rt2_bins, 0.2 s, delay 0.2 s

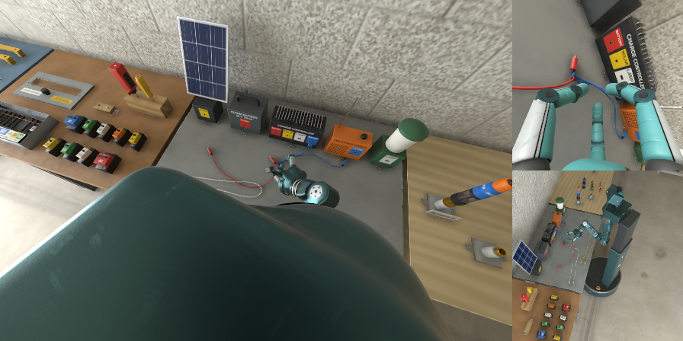R 411 170 78, 65 53 -54, 76 -50 42, 31, tips 0 -24 152, 20 12 152, -21 12 152. Base. Head 41 64. Camera 76 41 720, 33 29 -90, 66 -75 0

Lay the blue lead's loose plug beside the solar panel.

0 148 102 130 123 137 105 185 128 128 128 128 128 128 128 128 128 128 128 128 128 128
